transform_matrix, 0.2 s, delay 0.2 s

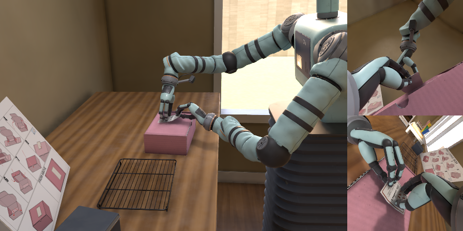R 561 -56 893, 5 -2 -100, 28 96 0, 25, tips 13 20 104, 18 59 106, 3 58 105. L 512 -48 901, 80 -45 -40, -44 3 -90, 0, tips 13 -35 104, 18 -44 105, 3 -44 104. Base. Camera 415 1172 1378, 9 -93 -37, -100 -9 -3
right matrix: -0.960 0.276 0.052 0.561 0.276 0.961 -0.019 -0.056 -0.055 -0.003 -0.998 0.893; gripper: 0.025; thumb: 0.013 0.020 0.104; index: 0.018 0.059 0.106; middle: 0.003 0.058 0.105
left matrix: -0.415 -0.436 0.799 0.512 -0.893 0.027 -0.449 -0.048 0.174 -0.899 -0.401 0.901; gripper: 0.000; thumb: 0.013 -0.035 0.104; index: 0.018 -0.044 0.105; middle: 0.003 -0.044 0.104
base: 0.000 0.000 0.000

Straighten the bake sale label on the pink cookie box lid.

right matrix: -0.960 0.275 0.050 0.558 0.274 0.961 -0.018 -0.055 -0.053 -0.004 -0.999 0.880; thumb: 0.012 0.021 0.104; index: 0.018 0.058 0.105; middle: 0.004 0.058 0.106
left matrix: -0.415 -0.436 0.799 0.512 -0.893 0.027 -0.449 -0.048 0.174 -0.899 -0.401 0.902; thumb: 0.013 -0.044 0.101; index: 0.018 -0.038 0.102; middle: 0.003 -0.041 0.103
